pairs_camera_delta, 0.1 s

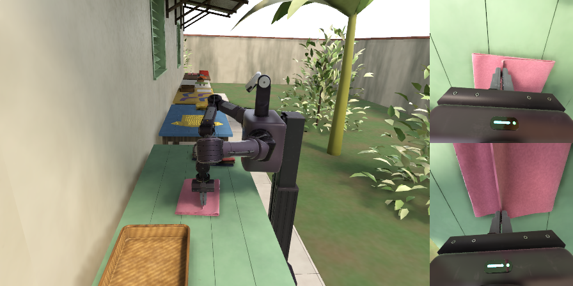R -50 193 1655, 0 94 34, -100 -1 2, 3. L -58 302 1361, 1 94 35, -100 0 2, 4. Base. Camera 1625, 3 -94 -35

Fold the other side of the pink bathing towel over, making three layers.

R: position x=+9 y=+7 z=+3 grip=-3 | L: position x=+9 y=+7 z=+3 grip=+2 | base forward=+0 left=+0 turn_left=+0.0
